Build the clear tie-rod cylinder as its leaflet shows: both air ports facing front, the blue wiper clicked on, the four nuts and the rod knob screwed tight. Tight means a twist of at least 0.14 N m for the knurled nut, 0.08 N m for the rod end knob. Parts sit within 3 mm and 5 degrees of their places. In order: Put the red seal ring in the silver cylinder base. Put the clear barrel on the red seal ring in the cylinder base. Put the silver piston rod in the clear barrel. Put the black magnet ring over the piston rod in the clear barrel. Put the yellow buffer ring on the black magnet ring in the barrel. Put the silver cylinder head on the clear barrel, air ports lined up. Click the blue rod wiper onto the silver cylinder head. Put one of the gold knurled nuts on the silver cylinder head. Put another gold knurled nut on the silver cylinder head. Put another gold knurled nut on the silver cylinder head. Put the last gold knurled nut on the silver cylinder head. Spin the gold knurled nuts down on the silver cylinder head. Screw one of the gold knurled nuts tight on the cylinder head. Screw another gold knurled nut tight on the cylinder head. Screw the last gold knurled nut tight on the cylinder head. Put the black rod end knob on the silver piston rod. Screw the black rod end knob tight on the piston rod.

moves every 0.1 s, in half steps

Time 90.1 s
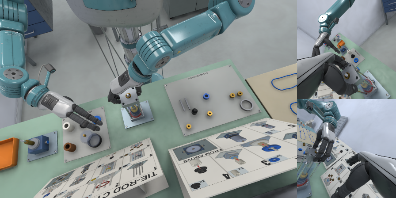C563 R440616295546588489571456445096t515488623i521606624m504606625e373580377 L468622315500600500596500528054t516489624i524420625m507420625e549579362

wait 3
L500500500
L500502500
L500504500
L499504498
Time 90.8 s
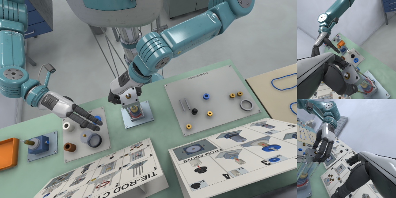C563 R440616295546588489571456445096t515488623i521606624m504606625e373580377 L468622315500600500596500528054t516489624i524420625m507420625e549579362

L499506498
L500510500
L500512500
L500512500
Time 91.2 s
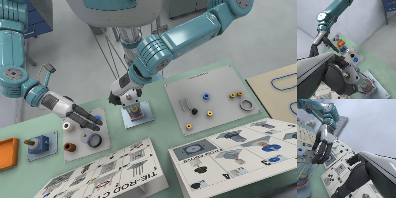C563 R440616295546588489571456445096t515488623i521606624m504606625e373580377 L468624315500600500596500528054t516490624i524420625m507420625e548579363

L500510500
L502510499
L500512500
L500516500
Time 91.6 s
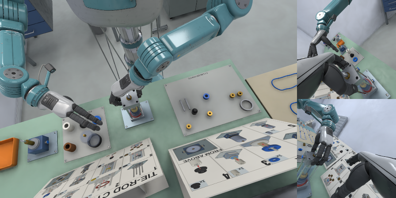C563 R440616295546588489571456445096t515488623i521606624m504606625e373580377 L468626315499600500596501528054t516490624i524421625m507421625e548580363

L499500498500500500500
L502498499501500497500
hold
hold
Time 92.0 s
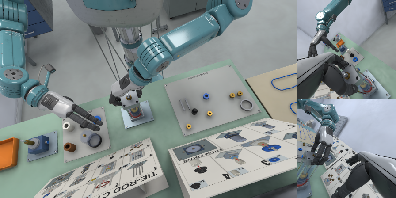C563 R439616295546588489571456445096t515488623i521606624m504606625e373580377 L468626315500600500596500528054t516490624i524421625m507421625e548580363

hold
hold
hold
L502502499
L502504499
L502506499
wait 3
L502502499
hold
L499502498
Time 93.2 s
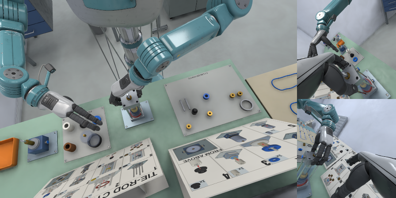C563 R440616295546588489571456445096t515488623i521606624m504606625e373580377 L468626315500600500596501528054t516490624i524421625m507421625e548580363

L500500500
Lt503471495m499513496
L501500502
L503498501
L503500501
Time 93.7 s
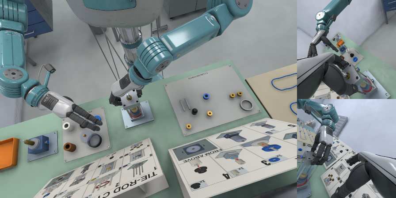C563 R439616295546588489571456445096t515488623i521606624m504606625e373580377 L468626315500600500596500528054t516490624i524421625m507421625e548580363

L500502500
L500504500
L501506502
hold
L502506499
L502502499
hold
L503504501
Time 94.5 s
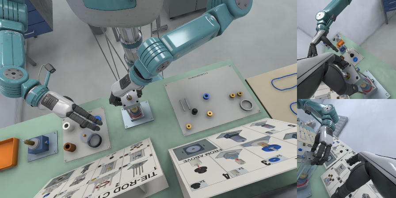C563 R439616295546588489571456445096t515488623i521606624m504606625e373580377 L468626315499600500596501528054t517490624i524421625m507421625e548580363

Lt501472495m499513497
L501506502
hold
L502506499
L501504497
hold
L500504500
hold
L500506500
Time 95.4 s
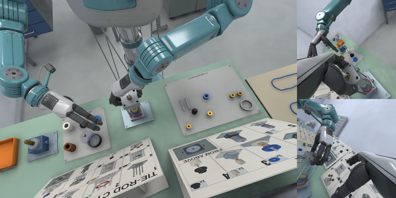C563 R440616295546588489571456445096t515488623i521606624m504606625e373580377 L468626315499600500596501528054t516490624i524421625m506421625e548580363

hold
L499504498
L498502496
L499502498
L500504500
L500506500
hold
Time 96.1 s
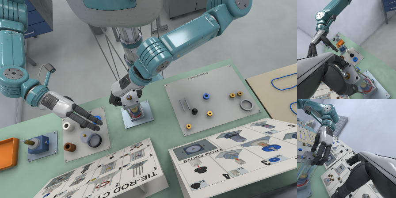C563 R440616295546588489571456445096t515488623i521606624m504606625e373580377 L468626315500600500596501528054t516490624i524421625m506421625e548580363

hold
L497504499
L495502498
Lt500471495i499513498
L496500502
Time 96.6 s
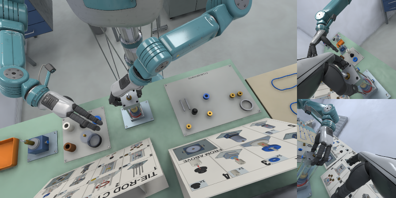C563 R440616295546588489571456445096t515488623i521606624m504606625e373580377 L468626315500600500596500528054t516491624i524422625m506422625e548580363

L498500501
L499502498
L499502498
L499502498
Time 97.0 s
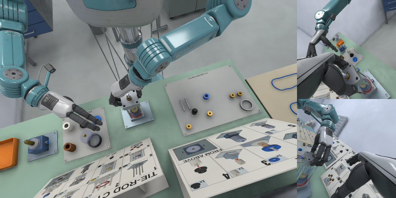C563 R440616295546588489571456445096t515488623i521606624m504606625e373580377 L468626315500600500596500528054t515491624i524422625m506421625e548580363

L499504498
L500508500501500497500
L498510501501498497500
L497510499501498497500
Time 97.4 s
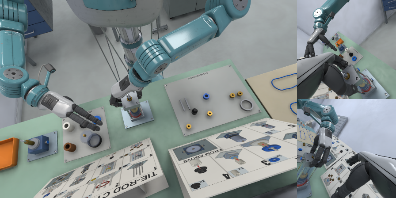C563 R440616295546588489571456445096t515488623i521606624m504606625e373580377 L468628315501600500596499528054t515491624i524422625m506421625e547581363

L500510500
L500510500502500499500
L500512500504500498500
L500512500503500496500
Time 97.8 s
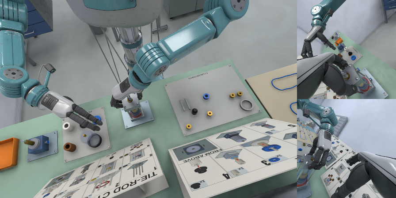C563 R440616295546588489571456445096t515488623i521606624m504606625e373580377 L468631315502600502596497529054t514491624i524422625m506421625e546581363

L500510500t503471495
L500512500
L500514500
L503514501
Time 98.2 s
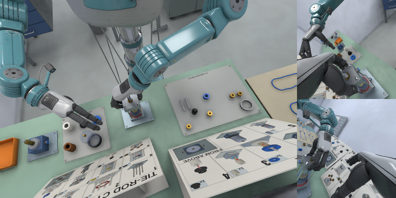C563 R440616295546588489571456445096t515488623i521606624m504606625e373580377 L467631315503600502596497529054t515491624i524422625m506422624e545581363

L504514503
L504514503502500499500
L504514503502502499500
L504514503502502499500
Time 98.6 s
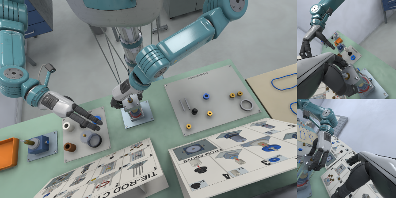C563 R440616295546588489571456445096t515488623i521606624m504606625e373580377 L468631315502600501596498528054t515491624i524422625m506422624e546581363

L504512503
L499500498500500500500i498512498m500511498
hold
hold
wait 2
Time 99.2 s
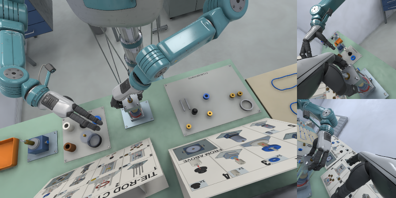C563 R440616295546588489571456445096t515488623i521606624m504606625e373580377 L468631315502600501596498528054t515491624i523422625m506422625e546581363

L500500500
hold
hold
hold
L500498500
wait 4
L500500500t501485499i500506499m500506499
Lt500501500i500501500m500501500
Li500499500m500499500
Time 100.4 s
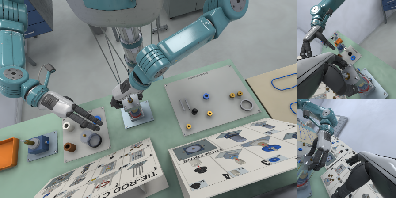C563 R440616295546588489571456445096t515488623i521606624m504606625e373580377 L468631315502600501596498528057t515493624i524421625m506421625e546581363

Lt500501500i500498500m500498500
Lt500501500i500498500m500498500
Lt500502500i500497500m500497500
Lt500506500i500491500m500491500
Lt500508500i500488500m500488500
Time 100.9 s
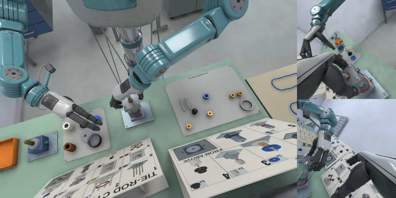C563 R440616295546588489571456445096t515488623i521606624m504606625e373580377 L468631315502600501596498528068t515497624i524414625m506414625e546581363

Lt500505500
hold
Lt500499500
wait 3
L499486498t500493500i500506500m500506500
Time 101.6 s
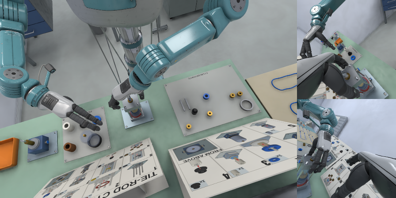C563 R440616295546588489571456445096t515488623i521606624m504606625e373580377 L468631315502600501596498528078t515500624i524407625m506407625e546581363

L499466498t500488500i500512500m500512500
L499436498t500487500i500513500m500512500
L498412501t500488500i500511500m500511500
L507400501t500494500i500503500m500502500
